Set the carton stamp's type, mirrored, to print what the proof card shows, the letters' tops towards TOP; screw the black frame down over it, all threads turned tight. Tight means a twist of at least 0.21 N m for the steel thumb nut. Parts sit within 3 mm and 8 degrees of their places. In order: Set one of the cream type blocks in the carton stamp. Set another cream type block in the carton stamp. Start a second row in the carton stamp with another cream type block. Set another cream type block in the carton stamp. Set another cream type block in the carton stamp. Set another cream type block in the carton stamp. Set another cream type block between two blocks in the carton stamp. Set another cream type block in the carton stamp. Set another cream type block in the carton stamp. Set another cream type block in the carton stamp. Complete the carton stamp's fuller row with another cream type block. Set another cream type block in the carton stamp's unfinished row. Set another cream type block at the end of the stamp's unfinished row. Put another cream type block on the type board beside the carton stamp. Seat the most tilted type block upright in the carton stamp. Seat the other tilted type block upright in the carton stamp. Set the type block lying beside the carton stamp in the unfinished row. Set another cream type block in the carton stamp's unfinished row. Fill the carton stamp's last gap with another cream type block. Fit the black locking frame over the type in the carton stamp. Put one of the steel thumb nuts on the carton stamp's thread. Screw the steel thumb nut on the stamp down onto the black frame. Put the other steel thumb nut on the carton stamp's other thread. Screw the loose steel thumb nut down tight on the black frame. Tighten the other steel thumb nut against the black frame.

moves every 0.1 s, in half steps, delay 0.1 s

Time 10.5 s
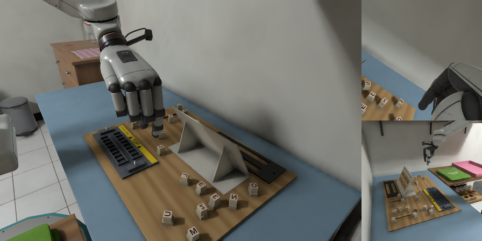C530 R489574356515598484562478424025t522534676i521599678m509562605r486557594l470555585e363472380

R534520440487468480500
R528518451490472481500
R522516459491478484500
R518512466492482486500
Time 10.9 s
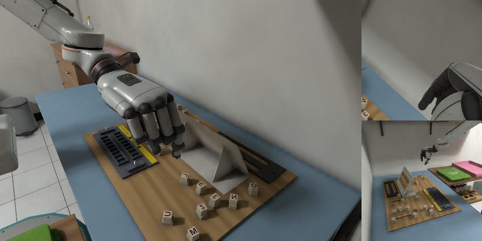C530 R497579344531593481574464443025t522534676i521599678m509562605r486557594l470555585e366473376

R516510470495484490500
R511508477497488490500
hold
hold
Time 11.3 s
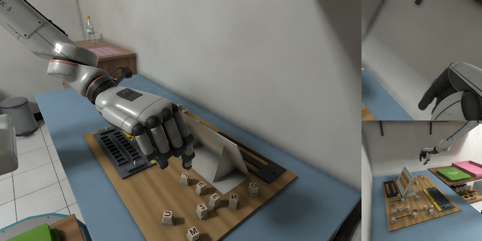C530 R501581338539590482577457453025t522534676i521599678m509562605r486557594l470555585e368474374

R499496502
hold
R500502500
R497512501e500512500
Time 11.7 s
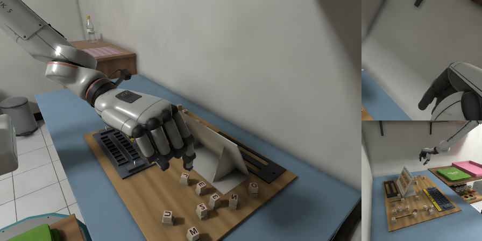C530 R501581338540590482577457453025t522534676i521599678m509562605r486557594l470555585e368474374

R497526501e497528501
R498540499e500540500
R500548500e505544498
R498548499e504544500
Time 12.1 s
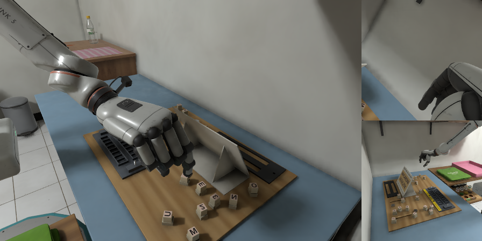C530 R501588338540590482577457453025t522534676i521599678m509562605r486557594l470555585e369482374

R497542501e502542501
R497538501e500540500
R500536500e500538500
R500538500e500540500
